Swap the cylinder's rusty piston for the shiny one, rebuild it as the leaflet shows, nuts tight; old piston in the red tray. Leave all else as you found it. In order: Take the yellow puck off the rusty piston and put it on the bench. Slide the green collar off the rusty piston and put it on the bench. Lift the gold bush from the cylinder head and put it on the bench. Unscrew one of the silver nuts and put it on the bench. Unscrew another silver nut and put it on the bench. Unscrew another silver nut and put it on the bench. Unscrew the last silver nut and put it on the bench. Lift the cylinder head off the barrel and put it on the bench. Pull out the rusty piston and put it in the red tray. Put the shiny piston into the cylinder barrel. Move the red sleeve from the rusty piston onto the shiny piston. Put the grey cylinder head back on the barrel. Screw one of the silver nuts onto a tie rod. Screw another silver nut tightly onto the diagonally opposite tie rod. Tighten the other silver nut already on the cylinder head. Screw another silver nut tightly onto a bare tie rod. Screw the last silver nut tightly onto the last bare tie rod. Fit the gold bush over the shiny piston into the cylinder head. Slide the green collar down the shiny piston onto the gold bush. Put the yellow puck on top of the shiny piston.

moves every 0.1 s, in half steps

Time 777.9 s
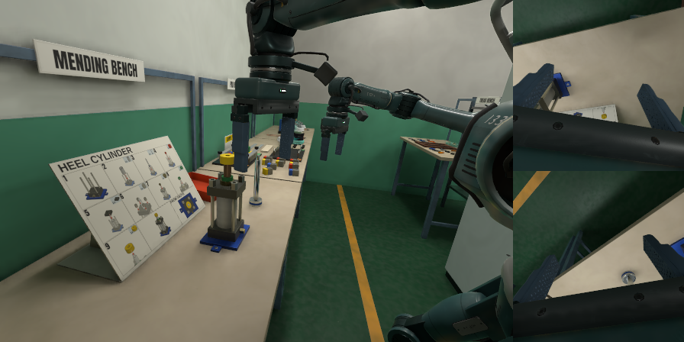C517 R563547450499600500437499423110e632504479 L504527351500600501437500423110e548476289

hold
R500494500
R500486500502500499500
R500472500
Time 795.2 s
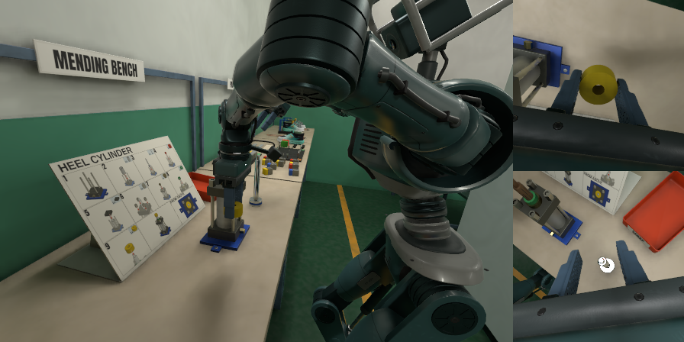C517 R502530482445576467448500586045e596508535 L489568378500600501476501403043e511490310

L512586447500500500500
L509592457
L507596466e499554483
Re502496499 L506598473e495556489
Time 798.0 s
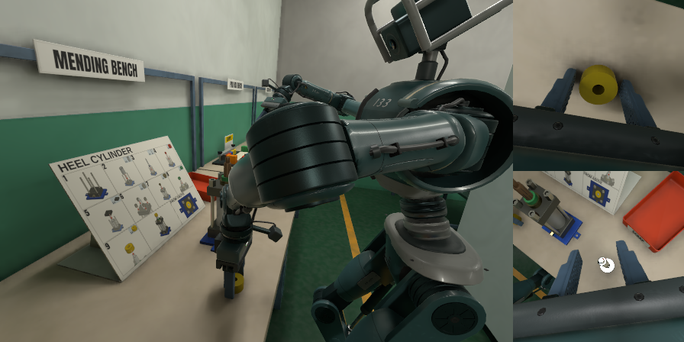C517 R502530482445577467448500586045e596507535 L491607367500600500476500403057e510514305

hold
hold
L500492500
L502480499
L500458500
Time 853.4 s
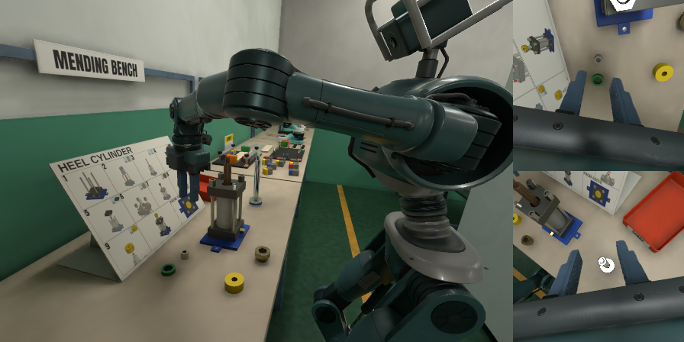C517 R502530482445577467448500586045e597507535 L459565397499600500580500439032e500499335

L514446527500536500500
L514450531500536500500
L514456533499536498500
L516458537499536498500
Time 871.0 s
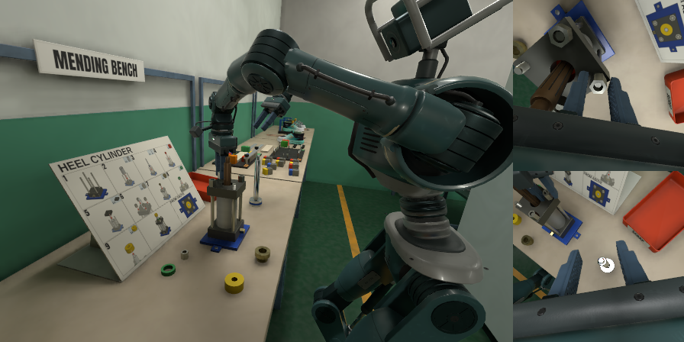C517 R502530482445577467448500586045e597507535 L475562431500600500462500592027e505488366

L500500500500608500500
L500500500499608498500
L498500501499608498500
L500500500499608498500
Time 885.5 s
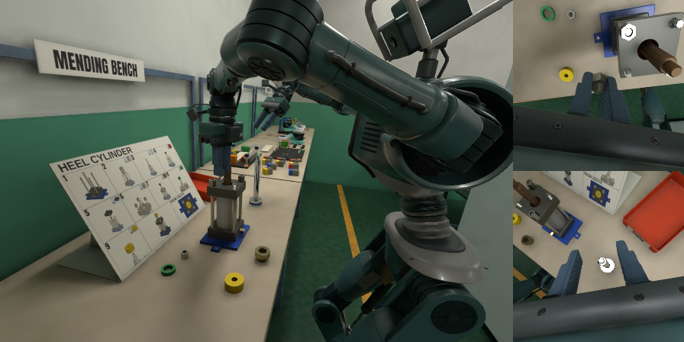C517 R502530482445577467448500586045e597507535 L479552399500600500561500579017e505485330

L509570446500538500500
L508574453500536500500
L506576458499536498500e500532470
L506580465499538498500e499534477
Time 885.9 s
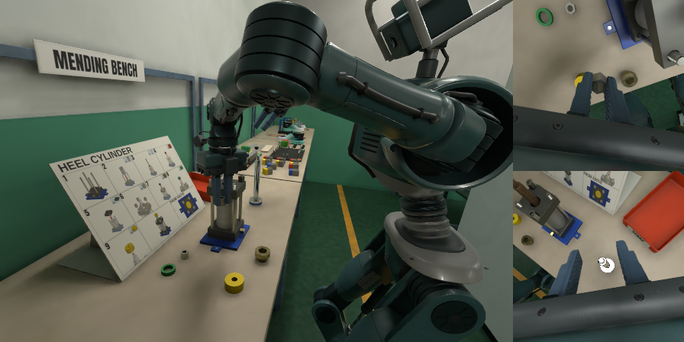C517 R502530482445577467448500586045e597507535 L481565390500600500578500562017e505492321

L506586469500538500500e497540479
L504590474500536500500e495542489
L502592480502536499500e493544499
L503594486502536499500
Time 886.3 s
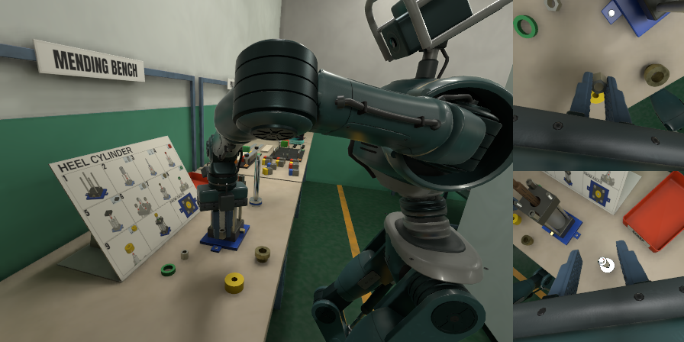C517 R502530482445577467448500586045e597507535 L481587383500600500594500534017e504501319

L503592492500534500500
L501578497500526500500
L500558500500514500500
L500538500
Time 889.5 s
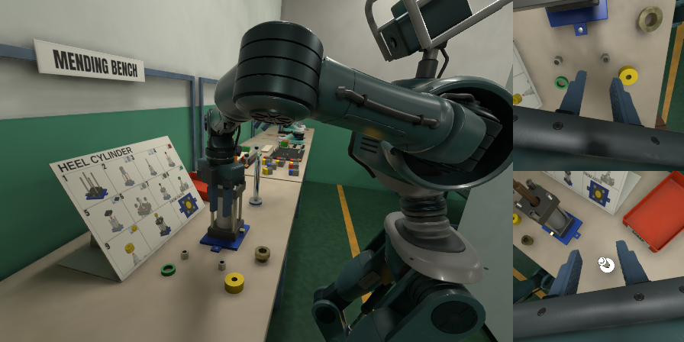C517 R502530482445577467448500586045e597507535 L479570388500600500580500440032e504496320

L492464521500536500500
L493464525500536500500
L492466526500538500500
L490468528500538500500
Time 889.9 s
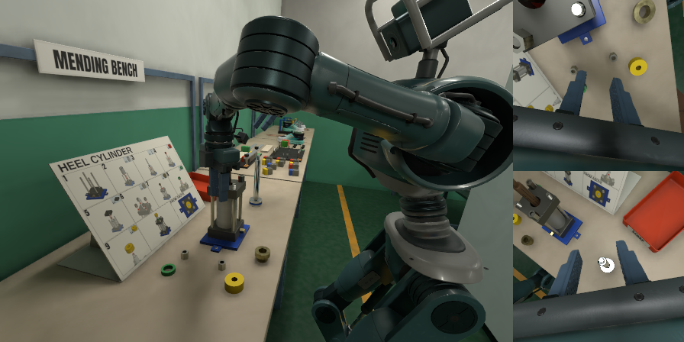C517 R502530482445577467448500586045e597507535 L478562394500600500560500420032e504494324

L489470529500536500500
L488472532500536500500
L488474533500538500500
L489476535500538500500
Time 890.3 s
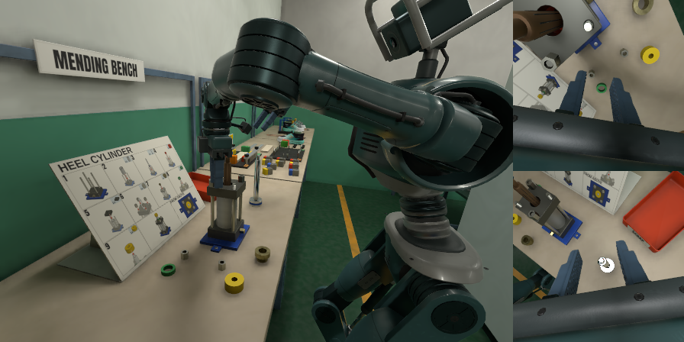C517 R502530482445577467448500586045e597507535 L475556401500600500536500407032e502493330

L487476536500536500500
L486480539500536500500e496492541
L487482541500536500500
L487486541500538500500
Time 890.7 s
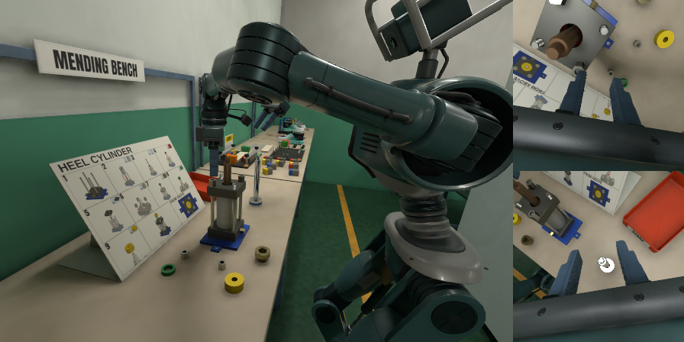C517 R502530482445577467448500586045e597507535 L473552409500600500509500400032e501491339

L487494536500538500500
L489510529500536500500
L492524521500536500500
L497536512500530500500
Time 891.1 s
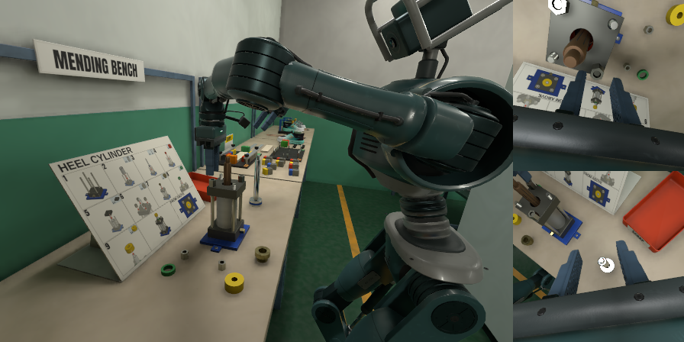C517 R502530482445577467448500586045e597507535 L470555415500600500482500402032e500494346

L500542504500520500500
L500542500
L500534500
L500520500
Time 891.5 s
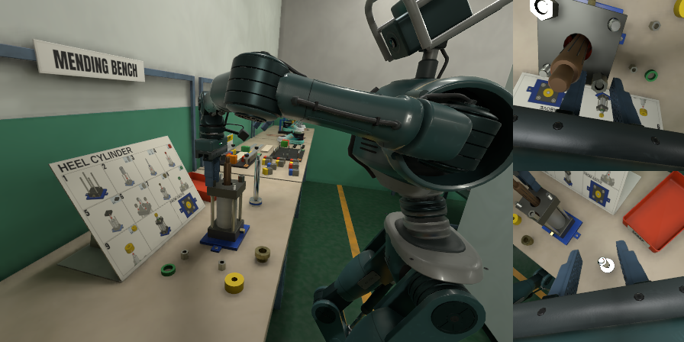C517 R502530482445577467448500586045e597507535 L470562415500600500476500403032e499499347

hold
hold
hold
L500500500500502500468
hold
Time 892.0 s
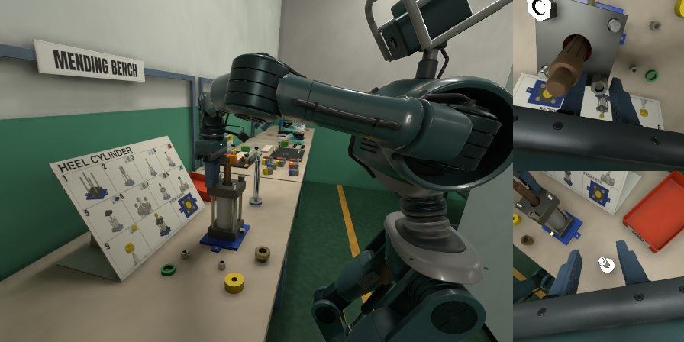C517 R502530482445577467448500586045e597507535 L470563415500600500475500403026e499499347

hold
L501500502
hold
hold
L501500502500482500500
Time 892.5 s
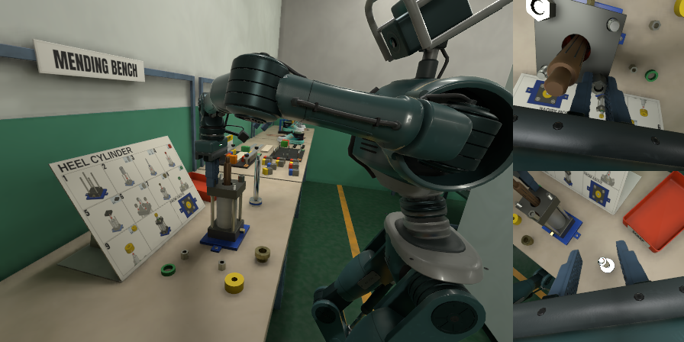C517 R502530482445577467448500586045e597507535 L470563415500600500475500403017e499499347

L501500502501440502500
L501500502501402502500e503484503
L501500502501390502500
L501500502501388502500
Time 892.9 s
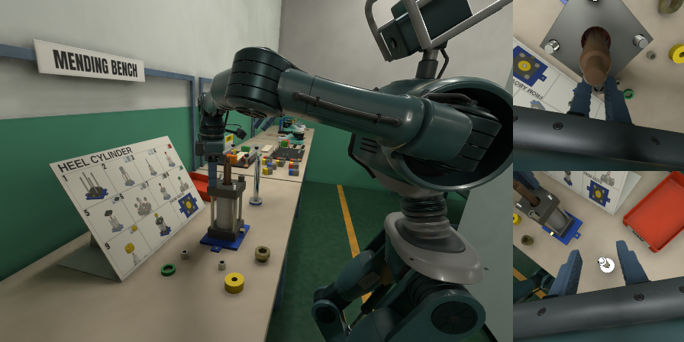C517 R502530482445577467448500586045e597507535 L470563415501600500535500406017e500497347

L501500502501388502500
L501500502499386503500
L501500502499388503500e504482505
L501500502499388503500
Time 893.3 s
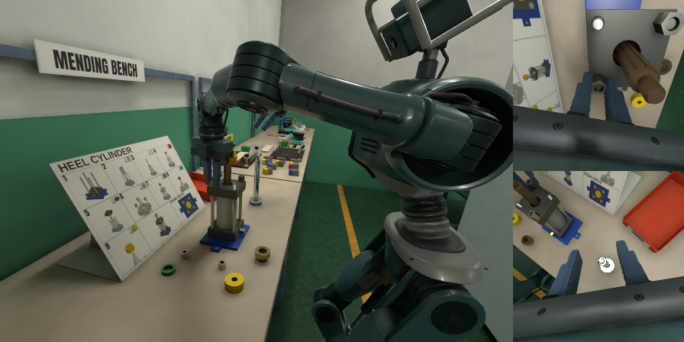C517 R502530482445577467448500586045e597507535 L470563415501600501593499463017e500495348

L501500502499386503500
L501500502499388503500
L501500502497388503500e507480510
L501500502497388503500
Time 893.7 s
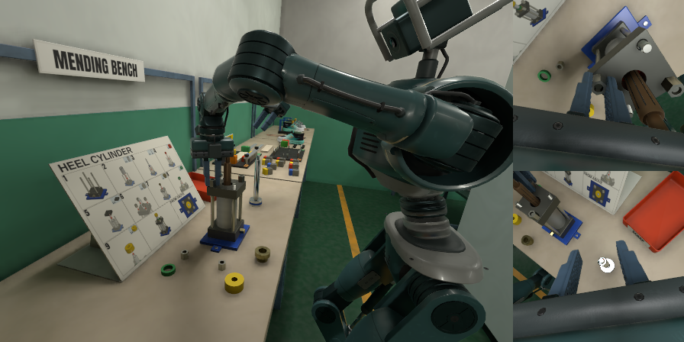C517 R502530482445577467448500586045e597507535 L470563415501600501594499535017e501491349

L501502502498388501500
L501502502498386501500
L501502502498388501500e508476514
L501502502498388501500
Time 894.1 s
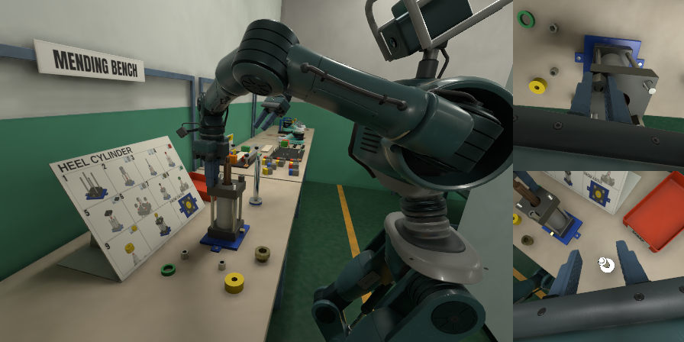C517 R502530482445577467448500586045e597507535 L470563415501600501536499593017e502487350

L500502500498388501500
L500502500496388502500
L500502500496386502500
L500502500498388501500e507488510
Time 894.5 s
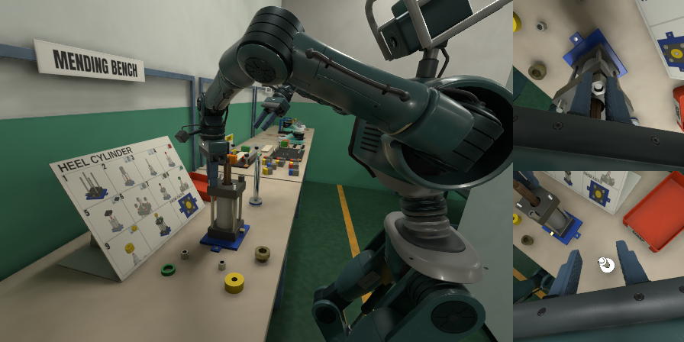C517 R502530482445577467448500586045e597506535 L470563415500600501446499584017e504483352

L500502500496388502500e504494509
L500502500496404502500
L500502500498446501500
L500502500498484501510
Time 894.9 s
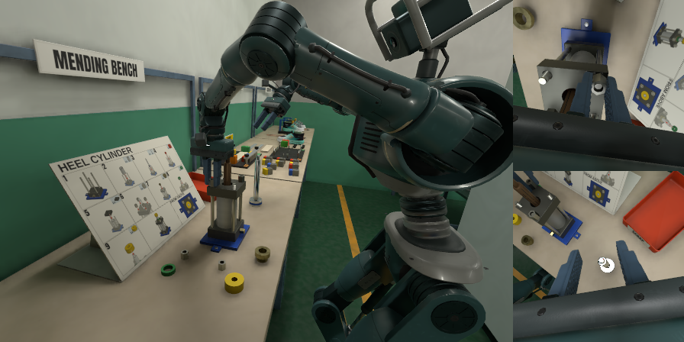C517 R502530482445577467448500586045e597507535 L470563415500600501406500535017e505482353

hold
L500500500498518501500
L500498500498560501500
L500498500499598498500
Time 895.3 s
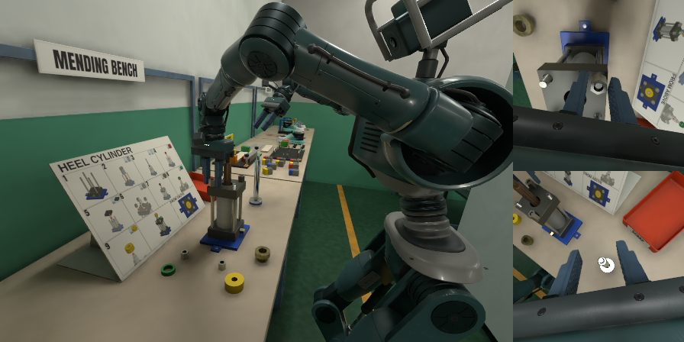C517 R502530482445577467448500586045e597507535 L471563415500600500414500552027e504483353

L500500500499612498500
L498500501500612500500
L500500500500612500500
L500500500499612498500
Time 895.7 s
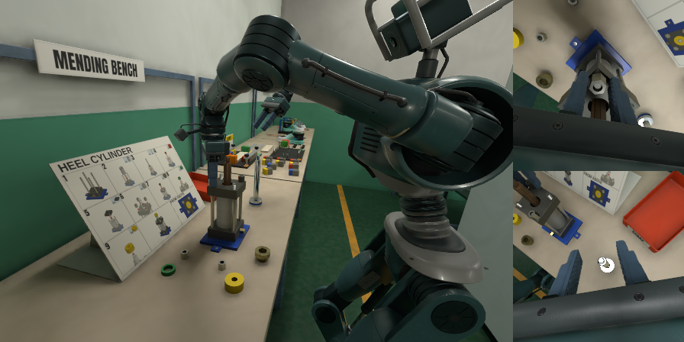C517 R502530482445577467448500586045e597507535 L470563415500600500481500598027e502487351

L500500500499612498500
L500500500502612499500e496512491
L500500500502612499500
L500500500500614500500
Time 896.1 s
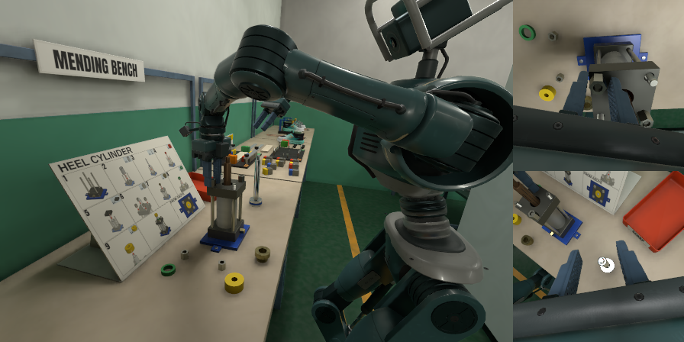C517 R502530482445577467448500586045e597507535 L470563415500600500560500580027e501491349

L500500500499614498500
L500500500499612498500
L500500500499612498500
L500500500500614500500e498506496
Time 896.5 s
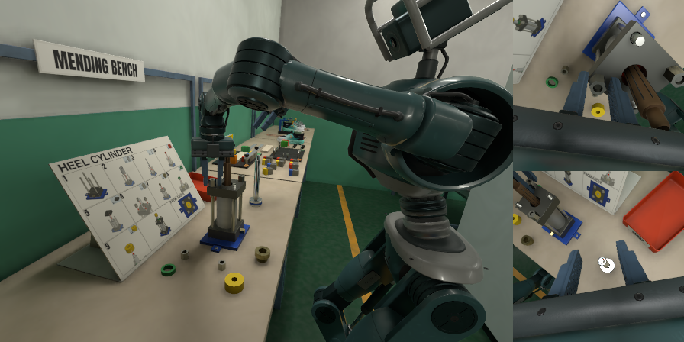C517 R502530482445577467448500586045e597507535 L470563415500600500600500509027e500495348

L500500500502612499500
L500500500499612498500
L500502500499614498500
L499500503499614498500
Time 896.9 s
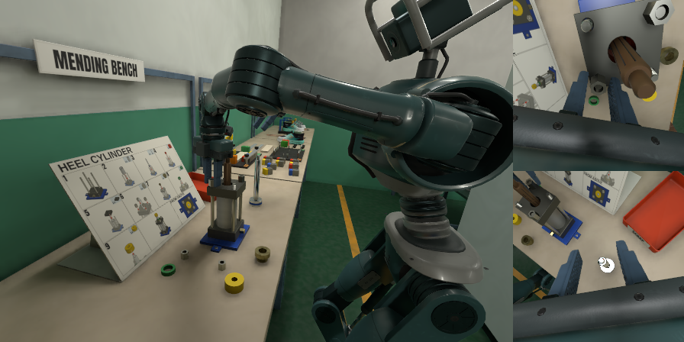C517 R502530482445577467448500586045e597507535 L470563415500600500573500432027e500497347

L500500500500612500500
L500500500500594500500
L500500500500552500500
hold
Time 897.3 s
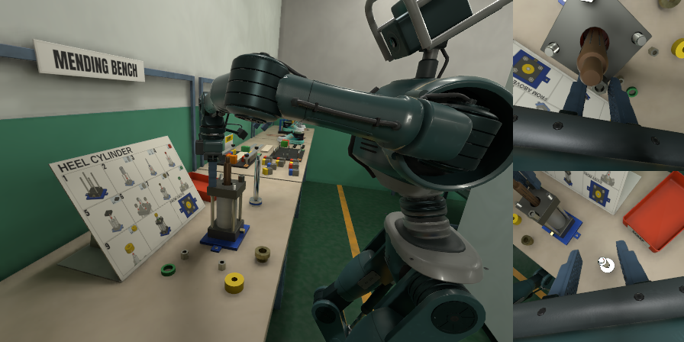C517 R502530482445577467448500586045e597507535 L470563415500600500518500402027e499499346

hold
L500500500500500500473
hold
hold
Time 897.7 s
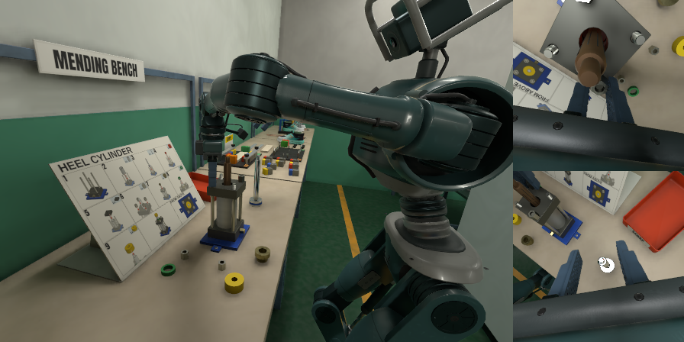C517 R502530482445577467448500586045e597507535 L470563415500600500517500401018e499499346

hold
L499500503500496500500
L499500503500462500500
L499500503500418500500e502488505
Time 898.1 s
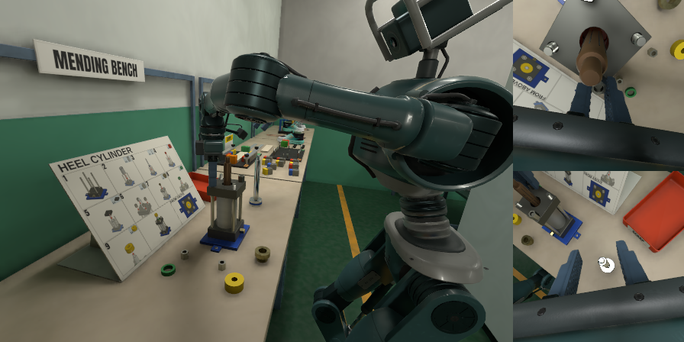C517 R502530482445577467448500586045e597507535 L470563415500600500521500402017e499499346

L501500502500394500500
L501500502501386502500
L501500502501386502500
L501500502501388502500e502486505
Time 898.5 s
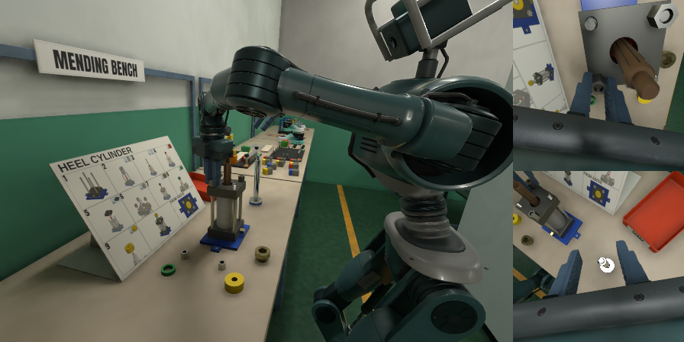C517 R502530482445577467448500586045e597507535 L470563415501600500589499454017e500497347

L501500502501388502500
L501500502499388503500
L501500502499388503500e505482507
L501500502499388503500
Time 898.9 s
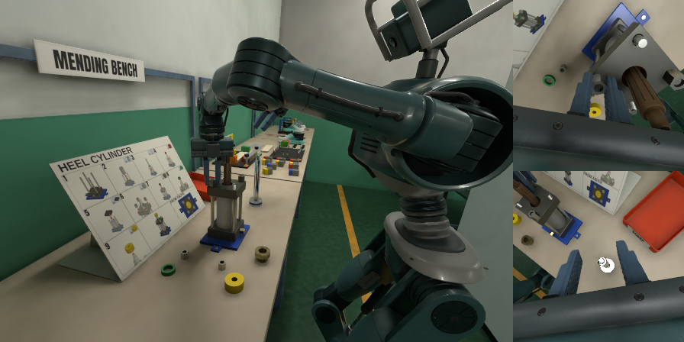C517 R502530482445577467448500586045e597507535 L470563415501600500594499535017e500493348

L501502502499388503500
L501502502499388503500
L501502502499386503500
L501502502497388503500e507478512
